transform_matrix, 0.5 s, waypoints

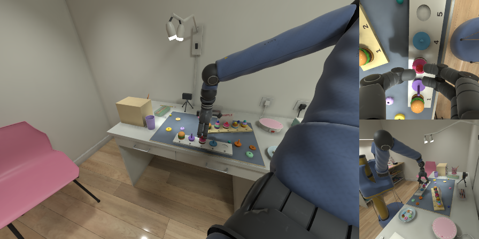R 497 -522 79, 0 0 -100, -57 82 0, 12, tips 0 -18 158, 15 17 160, -15 17 160. Base. Head -37 31. Camera 125 -61 534, 68 -52 -52, -60 -80 0
matrix: -0.822 -0.570 0.003 0.497 -0.570 0.822 0.004 -0.522 -0.005 0.002 -1.000 0.079; gripper: 0.012; thumb: 0.000 -0.018 0.158; index: 0.015 0.017 0.160; middle: -0.015 0.017 0.160
base: 0.000 0.000 0.000
head: -0.650 0.540

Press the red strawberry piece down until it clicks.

matrix: -0.823 -0.568 0.001 0.497 -0.568 0.823 0.006 -0.523 -0.004 0.004 -1.000 0.078; gripper: 0.000; thumb: 0.000 -0.011 0.159; index: 0.015 0.008 0.160; middle: -0.015 0.008 0.160
head: -0.647 0.542
